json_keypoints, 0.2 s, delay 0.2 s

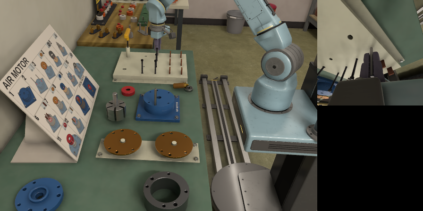R 525 -279 38, -1 0 -100, -48 -88 0, 6. Base. Camera 447 932 574, 4 -81 -58, -100 -7 2
{"arm": {"points": [526.1, -279.7, 158.4, 531.8, -267.8, 38.4, 519.0, -290.9, 38.4]}, "base": [0.0, 0.0, 0.000]}

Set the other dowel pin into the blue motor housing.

{"arm": {"points": [526.4, -278.8, 168.8, 530.9, -269.9, 48.8, 521.3, -287.4, 48.8]}, "base": [0.0, -0.2, 0.000]}
